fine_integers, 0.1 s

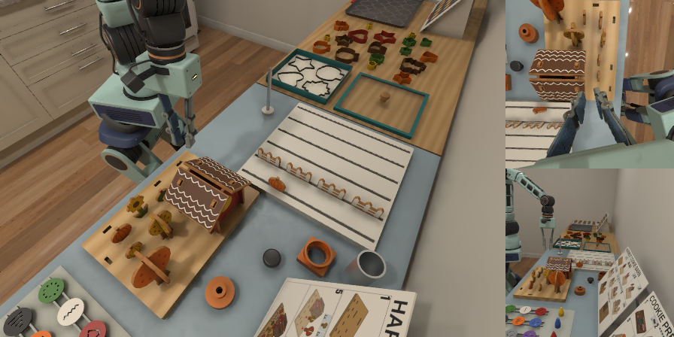R 272 -260 193, -3 -11 -99, -99 11 2, 22. Base. Camera 512 -628 609, -12 60 -79, 98 21 0
27194,-25967,19325,20340,-22605,994,2192,0,0,0

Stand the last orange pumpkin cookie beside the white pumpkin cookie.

29948,-25647,19326,22215,-20902,938,2192,-16,2,0
